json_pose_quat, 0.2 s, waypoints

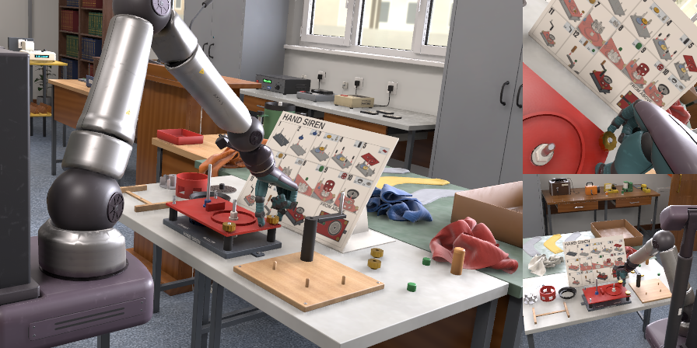R 569 141 60, 1 -1 -100, 99 12 1, 31, tips 11 13 125, 14 73 125, 6 44 74, -10 40 66, -21 40 59. Base. Camera -332 -917 489, 61 75 -23, 78 -61 8
{"arm": {"position": [0.569, 0.141, 0.060], "rotation": [0.004, 0.665, 0.747, 0.000], "gripper": 0.031, "thumb": [0.011, 0.013, 0.125], "index": [0.014, 0.073, 0.125], "middle": [0.006, 0.044, 0.074], "ring": [-0.010, 0.040, 0.066], "little": [-0.021, 0.040, 0.059]}, "base": [0.000, 0.000, 0.000]}

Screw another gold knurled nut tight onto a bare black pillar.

{"arm": {"position": [0.566, 0.141, 0.062], "rotation": [0.002, 0.484, 0.875, -0.003], "gripper": 0.023, "thumb": [0.015, 0.021, 0.124], "index": [0.014, 0.072, 0.125], "middle": [0.006, 0.043, 0.074], "ring": [-0.010, 0.041, 0.065], "little": [-0.021, 0.039, 0.060]}}
